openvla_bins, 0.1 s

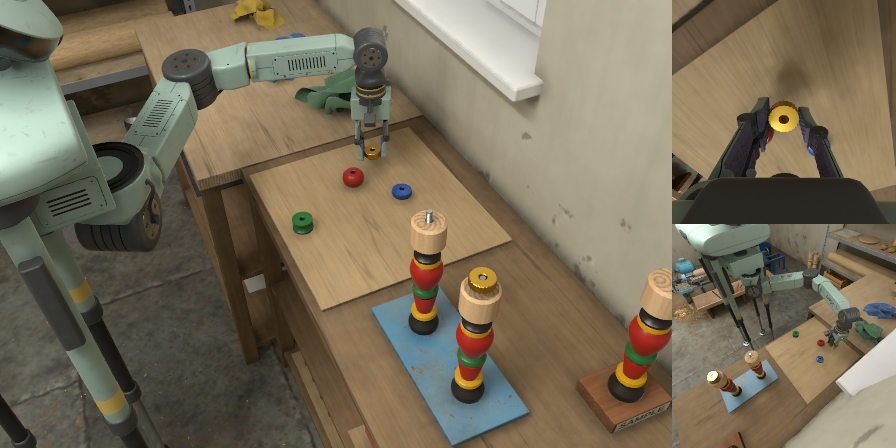R 82 -169 1474, 6 73 68, 100 1 -10, 36. Base. Camera 953, -6 -73 -68

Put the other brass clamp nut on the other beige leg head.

129 128 119 127 118 119 58 128 128 128
